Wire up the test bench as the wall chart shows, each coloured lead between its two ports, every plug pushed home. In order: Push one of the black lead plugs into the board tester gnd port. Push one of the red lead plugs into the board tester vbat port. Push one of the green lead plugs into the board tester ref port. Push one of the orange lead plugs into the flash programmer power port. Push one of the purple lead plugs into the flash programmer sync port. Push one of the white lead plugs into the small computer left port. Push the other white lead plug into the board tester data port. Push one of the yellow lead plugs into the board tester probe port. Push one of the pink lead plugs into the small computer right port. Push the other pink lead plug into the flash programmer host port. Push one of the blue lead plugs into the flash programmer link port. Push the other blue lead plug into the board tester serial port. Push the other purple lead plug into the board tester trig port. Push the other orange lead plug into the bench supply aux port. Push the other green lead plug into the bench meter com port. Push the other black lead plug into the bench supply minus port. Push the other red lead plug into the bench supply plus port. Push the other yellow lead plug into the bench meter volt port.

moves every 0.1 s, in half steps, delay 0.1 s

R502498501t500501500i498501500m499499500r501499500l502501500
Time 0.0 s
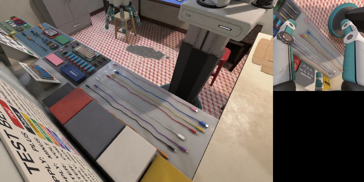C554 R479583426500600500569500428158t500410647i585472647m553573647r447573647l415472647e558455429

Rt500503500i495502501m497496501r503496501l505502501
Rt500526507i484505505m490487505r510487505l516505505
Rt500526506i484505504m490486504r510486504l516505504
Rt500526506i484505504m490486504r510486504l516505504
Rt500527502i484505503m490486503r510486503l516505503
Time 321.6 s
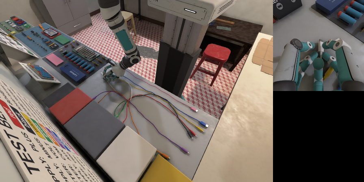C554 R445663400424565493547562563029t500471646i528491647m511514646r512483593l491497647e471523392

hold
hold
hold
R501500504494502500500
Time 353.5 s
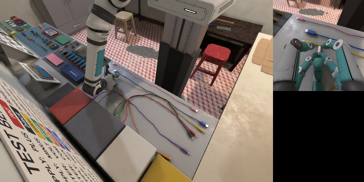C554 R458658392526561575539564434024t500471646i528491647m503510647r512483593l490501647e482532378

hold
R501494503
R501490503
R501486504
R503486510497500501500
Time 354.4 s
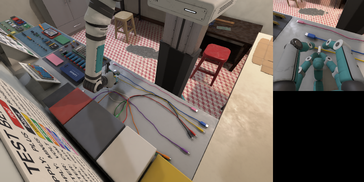C554 R459656395525562574539563433024t500471646i528491647m503510647r512483593l490501647e481526378

R507508517
R503512510
R502514505
R503514503
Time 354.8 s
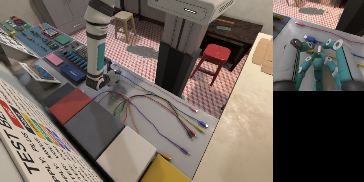C554 R461658398525563573539563433024t500471646i528491647m503510647r512483593l490501647e480526379

R503512503
R501508503
hold
hold
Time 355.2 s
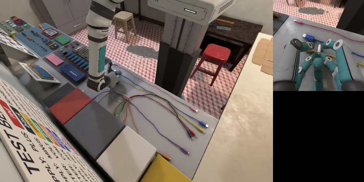C554 R461661398525563574539563433024t500471646i528491647m503510647r512483593l490501647e480529379

hold
hold
R501500503
R501502503
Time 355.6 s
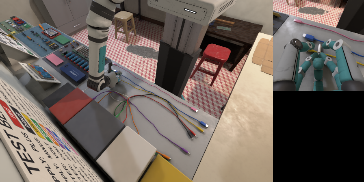C554 R461661399525563574539563433024t500471646i528491647m503510647r512483593l490501647e480529379

hold
hold
hold
Rm505501500l498495500
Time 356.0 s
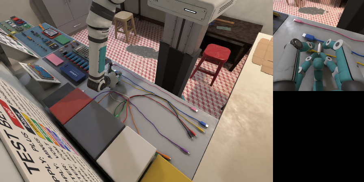C554 R461661399525563574539563433024t500471646i528491647m503510647r512483593l490501647e480529379

hold
hold
Rl497498500
Rm501501500
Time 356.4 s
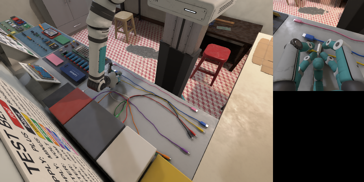C554 R461661399525563574539563433026t500471646i528491647m507511647r512483593l489496647e480529379

hold
hold
hold
hold
R499500502500506506500
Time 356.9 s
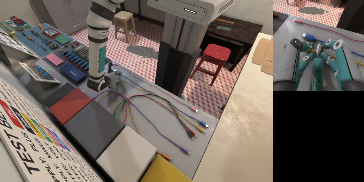C554 R461661399525563574539563433027t500471646i528491647m508511647r512483593l487496647e480529379

R499502502501510515500
R501504504502514524500
R501504504503518528500
R501504504502518524500
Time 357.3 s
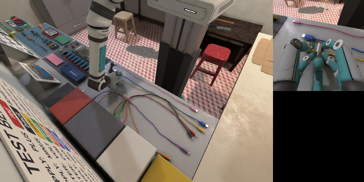C554 R461662399523565572528567431027t500471646i528491647m508511647r512483593l487496647e480528379

R499502502502514520500
hold
hold
R499500502500500500500
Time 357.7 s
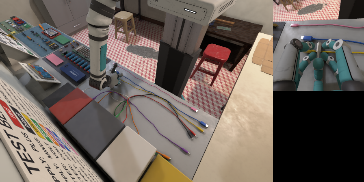C554 R461663399521567571511571430027t500471646i528491647m508511647r512483593l487496647e480527379

hold
R501498503
Rm498496499l504501499
hold
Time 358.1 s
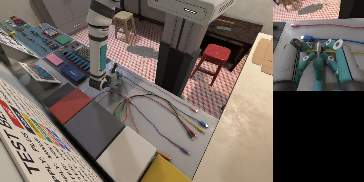C554 R461663399521567571511571430027t500471646i528491647m508511647r512483593l487496647e480527379

hold
Rm497497499l504501499
Rm497497499l504501499
hold
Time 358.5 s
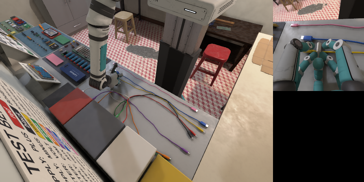C554 R461663399521567571511571430024t500471646i528491647m506508646r512483593l491497646e480527379

hold
Rm498498499l503501499
hold
hold
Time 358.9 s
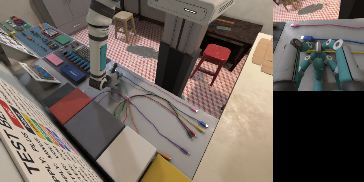C554 R461663399521567571511571430023t500471646i528491647m506507646r512483593l492497646e480527379

hold
R501496503
R501492503
R499486502
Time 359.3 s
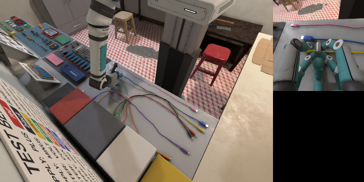C554 R461662399521567571511571430023t500471646i528491647m506507646r512483593l492497646e480527379

R499482502
R502482501
R502486501
hold
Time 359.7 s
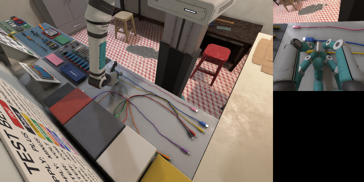C554 R461659399521567571511571430023t500471646i528491647m506507646r512483593l492497646e480524379

hold
hold
R499498504500496500500
R497498503500492500500
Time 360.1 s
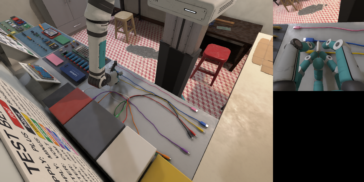C554 R461659399521567571511571430023t500471646i528491647m506507646r512483593l492497646e480523379

R494496504499486497500
R492494504499478496500
R490492505499472496500
R487492506499466496500
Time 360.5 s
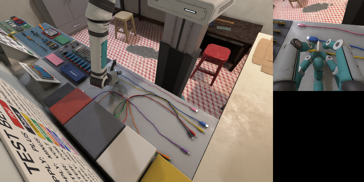C554 R459658399513567573522570432023t500471646i528491647m506507646r512483593l492497646e480522378

R487492508499464496500
R487494508499462496500
R487492508502460494500
R487492508502460494500
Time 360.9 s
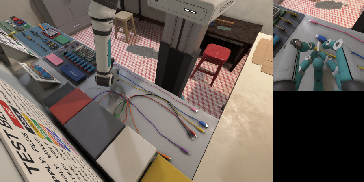C554 R455657401495567574542569441023t500471646i528491647m506507646r512483593l492497646e482519376

R485492506501462496500
R486492504501462496500
R485492501501462496500
R487492502501462496500
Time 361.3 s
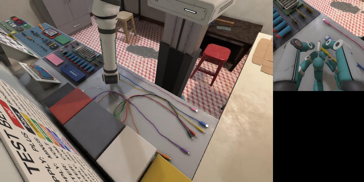C554 R452655401477566571559568457023t500471646i528491647m506507646r512483593l492497646e484515374

R486492497501460496500
R487490495501460496500
R487492495501462496500
R487492495501462496500
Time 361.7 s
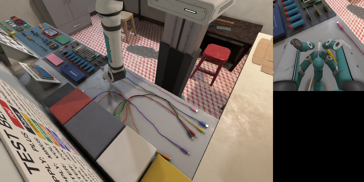C554 R448654400459566563571566477023t500471646i528491647m506507646r512483593l492497646e486512373

R485492495501462496500
R485492495503462497500
R487492495503462499500
R489490494503460499500
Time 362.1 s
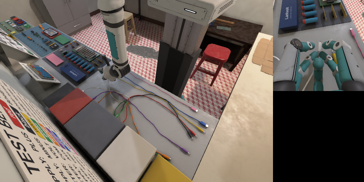C554 R444652398445567550577564499023t500471646i528491647m506507646r512483593l492497646e486509373

R491488490503460499500
R491488489503462499500
R493488485503462499500
R496486482503462499500
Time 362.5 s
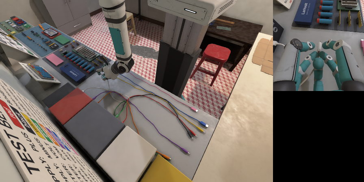C554 R442650395434567534574563523023t500471646i528491647m506507646r512483593l492497646e485507374

R496484480501460498500
R498484482500464500500
R499490489500478500500
R501498498500492500500
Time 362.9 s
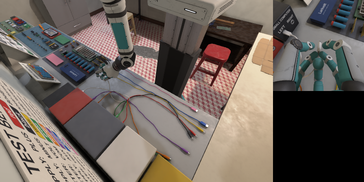C554 R441647390427567516566562542023t500471646i528491647m506507646r512483593l492497646e483504377

hold
R499498502
hold
hold
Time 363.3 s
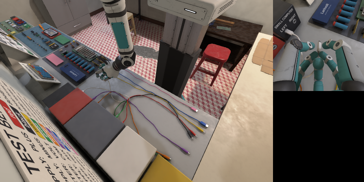C554 R441647389427567515566562544023t500471646i528491647m506507646r512483593l492497646e483504377

R499494496500488500500
R498488487502472501500
R498486480503464499500
R497484478503462499500
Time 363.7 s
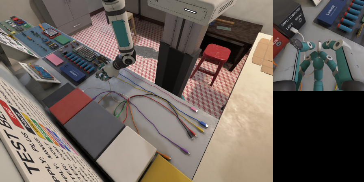C554 R441646387426567506559561552023t500471646i528491647m506507646r512483593l492497646e482503379

R497484478502462501500
R502484477500460500500
R507484475500460500500
R510482472500462500500
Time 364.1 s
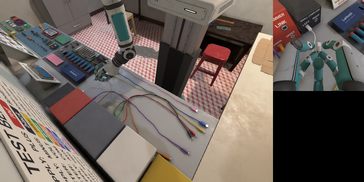C554 R440643381427567486542560568023t500471646i528491647m506507646r512483593l492497646e479500384

R511482468500462500500
R514482467498460499500
R516482467498460499500
R516484467498462499500
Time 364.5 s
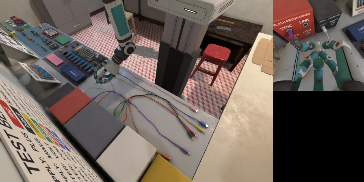C554 R444639373434567466521560577023t500471646i528491647m506507646r512483593l492497646e477496389

R519486464500462500500
R523486464500462500500
R532490462498462499500
R539496461498462499500
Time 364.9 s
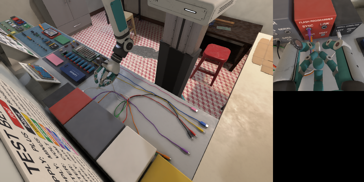C554 R448636365446567450499559580023t500471646i528491647m506507646r512483593l492497646e476493393

R544504458498466499500
R549510458498470499500
R548516459498476499500
R544522464497484501500
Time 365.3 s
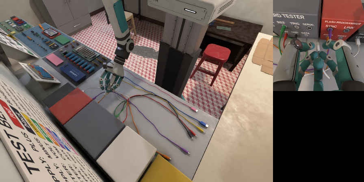C554 R458638355459567438480560577023t500471646i528491647m506507646r512483593l492497646e477494391

R538528469497494501500
R532532475497502501500
R526530479497506501500
R520526484497508501500
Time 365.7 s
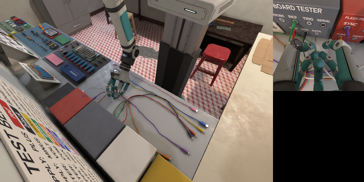C554 R466645348461566435477561576023t500471646i528491647m506507646r512483593l492497646e480501382

R516518491497506501500
R510512495
R505506498499502502500
hold
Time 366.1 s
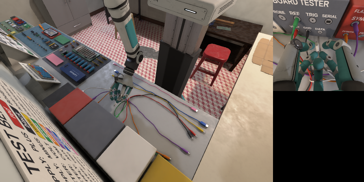C554 R469648346458564436479562576023t500471646i528491647m506507646r512483593l492497646e483507376

hold
R496500499498502499500
R493504495498506499500
R489512488496508501500
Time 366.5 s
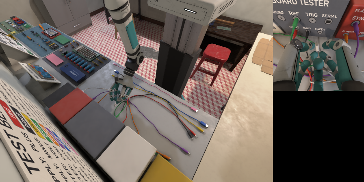C554 R468649345457564436480562576023t500471646i528491647m506507646r512483593l492497646e484508375

R488516481494512504500
R484518480494514504500
R484518480494512504500
R488518481494510504500
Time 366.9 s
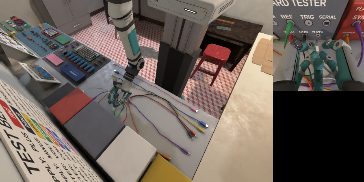C554 R465653341450561438485565575023t500471646i528491647m506507646r512483593l492497646e487513371

R491514484497510503500
R493510489497506503500
R496506492497504501500
hold
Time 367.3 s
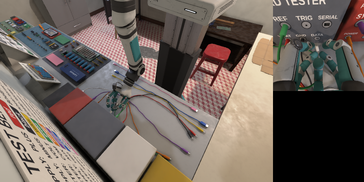C554 R463656337446558439488567574023t500471646i528491647m506507646r512483593l492497646e490518368

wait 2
R499498502
hold
R499498504495500496500
R498498506489500488500
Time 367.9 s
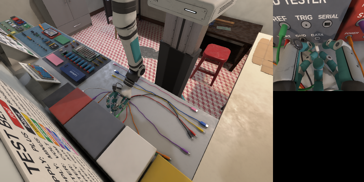C554 R463656337445558439488567574023t500471646i528491647m506507646r512483593l492497646e490519368

R498498506484502480500
R498498506479502474500
R498498506476502471500
R497498508476502471500
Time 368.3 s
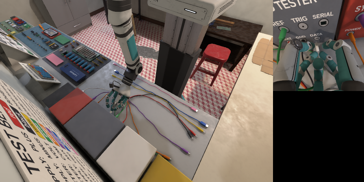C554 R463656337452558434499575566023t500471646i528491647m506507646r512483593l492497646e486519372

R500498506481500476500
R500498506487500483500
R501498504493500491500
hold
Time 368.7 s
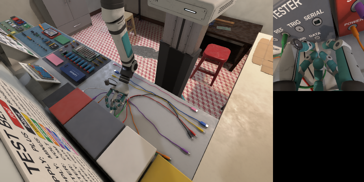C554 R463656338462556426514582555023t500471646i528491647m506507646r512483593l492497646e480520379

hold
hold
R499498502504500506500
R502496501511500510500
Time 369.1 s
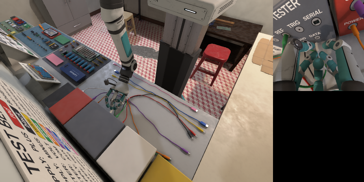C554 R463656338463556426515583555023t500471646i528491647m506507646r512483593l492497646e479520379

R504496499518498517500
R504496501521498524500
R504498501524498527500
R504498501525498526500
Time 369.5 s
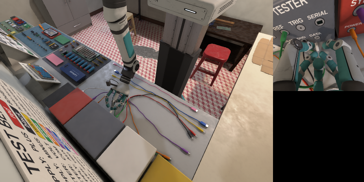C554 R463656338456559432504577564023t500471646i528491647m506507646r512483593l492497646e483518375

R504498501525498526500
R504498501525498526500
R504498501525498526500
R504498501524498527500
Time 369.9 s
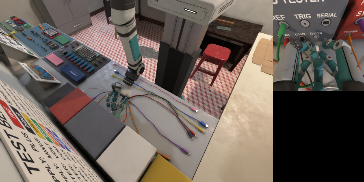C554 R463656338446561442489563577023t500471646i528491647m506507646r512483593l492497646e491516367

R502498501524498527500
R502498501525498526500
R504500501525498526500
R504500501525498526500
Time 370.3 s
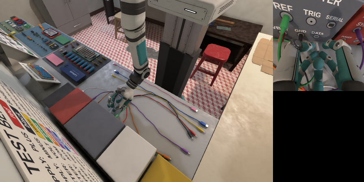C554 R464656338435559452476545586023t500471646i528491647m506507646r512483593l492497646e499517361

R504500501525498526500
R504500501524496527500
R504500501524496527500
R503500503523498525500
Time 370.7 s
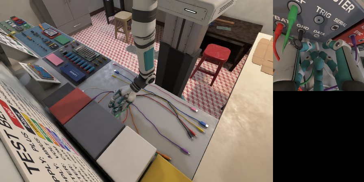C554 R464656338425553460467523592023t500471646i528491647m506507646r512483593l492497646e507521356

R503500503518498521500
R503500503514498515500
hold
R499498502503500503500
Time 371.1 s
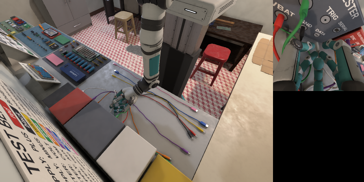C554 R464656338418546466464504593023t500471646i528491647m506507646r512483593l492497646e512525353

hold
R501500503
hold
R496498505504500501500
R490496509508498503500
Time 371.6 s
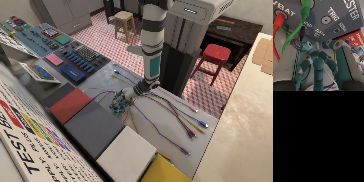C554 R464656338418546467464503593023t500471646i528491647m506507646r512483593l492497646e513526353

R485494514513498505500
R481492517516498508500
R482492515519496511500
R485494512524496515500
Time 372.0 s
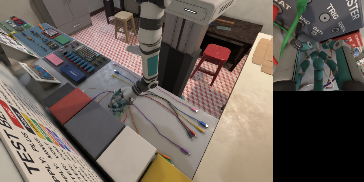C554 R461655341417546470463493593023t500471646i528491647m506507646r512483593l492497646e511525354

R490498509528496518500
R493500508529494521500
R493500508530492523500
R493498508528492522500
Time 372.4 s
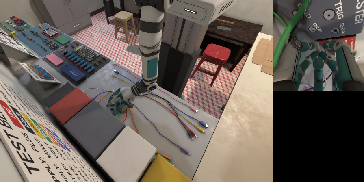C554 R459655343412541475462470587023t500471646i528491647m506507646r512483593l492497646e512528354

R495498507523494519500
R496498505516496514500
R499500504508498507500
hold
